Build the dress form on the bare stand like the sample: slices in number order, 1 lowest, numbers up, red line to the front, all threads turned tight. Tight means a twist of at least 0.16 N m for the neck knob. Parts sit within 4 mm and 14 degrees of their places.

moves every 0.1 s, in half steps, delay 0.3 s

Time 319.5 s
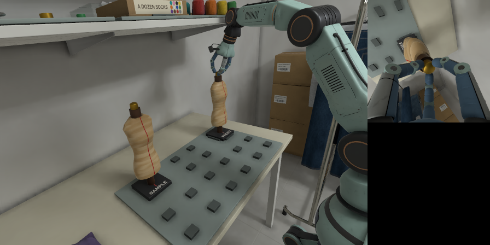C525 R543548499471592526528482594022t500481645i519505645m485510645e596506405

R500502500468600529500
R498502501470600528500m502495499
R499502503469600526500
R501502502467602527500
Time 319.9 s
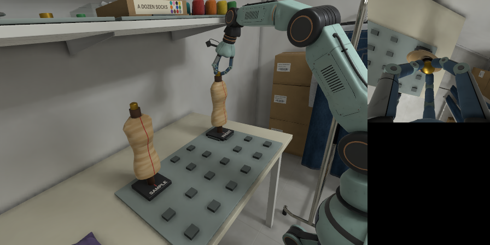C525 R543548499471592526582510556022t500481645i517504645m485511645e596506406

R501504502468602529500t500503499m503497499
R500502500468602529500t500501500i499500500m501499500
R500502500469596526500t500499500i501500500m499501500
R499502503482558515500t500497500i502501500
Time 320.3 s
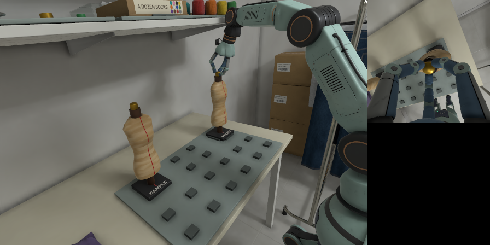C525 R543548499471592526588536470021t500482645i518505645m483510646e596506405

Rt500498500i502501500
hold
R500500500500500500500
Rm500500499
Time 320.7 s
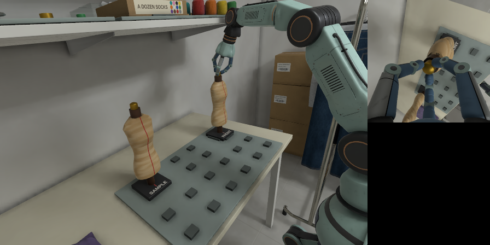C525 R543548500471592526552538424025t500480645i519505645m482512646e596506406

R500500500502494499500
R500500500511462490500
R500500500523428481500
R500500500528414477500
R502500499529410475500
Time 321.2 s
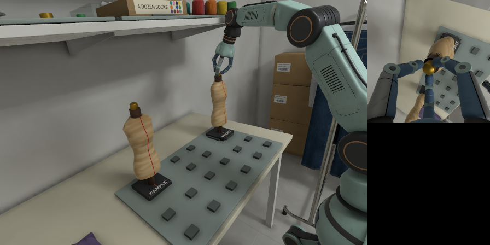C525 R543548500471592526557539428026t500480645i520505645m482512646e596506406

R500500500527412475500
R500500500527410475500
R500500500529410475500
R500500500529410475500
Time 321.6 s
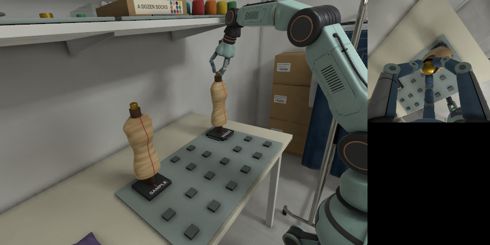C525 R543548499471592527593533486026t500479645i520505645m482512645e596506406

R500500500527412475500
R500500500527410475500
R500500500527410475500
R500500500527410475500
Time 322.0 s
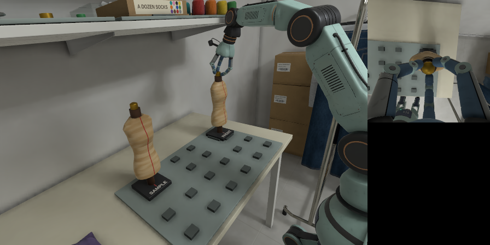C525 R543548499471592527587514546026t500479645i520505645m482512645e596506405

R500500500529408475500
R500500500527412475500t500497501i497504501m501498501
R500500500527412475500
R501500502526418478500t500499501i499504501m498500501
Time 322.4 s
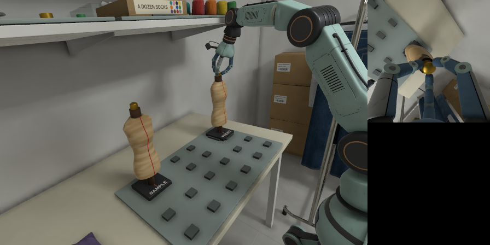C525 R543548499471592526537486592026t500479645i520505645m482512645e596506406

R500500500516448486500t500504499i496500499m503498498
Rt500506498i494497497m505497497
R500500500502496499500
Rt500502500i497498499m501499500
